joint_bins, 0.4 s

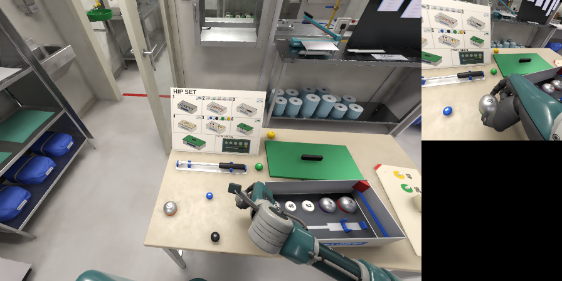R joints 36 38 -75 133 4 -86 108, 403 16 130, 13 42 -90, 95 -30 0, 26, tips 15 18 124, 15 74 125, 6 44 64, -10 41 57, -21 41 51. Torso joints 773. Base. Camera 126 25 693, 63 24 -74, 36 -93 0

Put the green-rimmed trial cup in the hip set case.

130 170 152 127 151 148 137 28 128 128 128 128 128 128 128 128 128 128 128 128 128 129 128 129 128 128 128
